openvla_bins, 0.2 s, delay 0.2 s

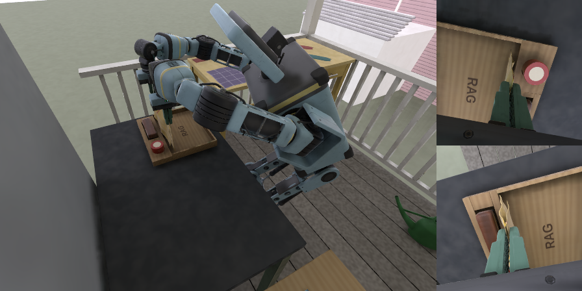R -302 -237 1043, -3 75 66, 90 -26 34, 4. L -201 -100 899, -3 74 67, -91 26 -33, 3. Base. Camera 706, 1 -73 -68

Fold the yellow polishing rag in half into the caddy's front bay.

142 135 144 120 118 141 14 141 135 143 120 116 141 12 128 128 128
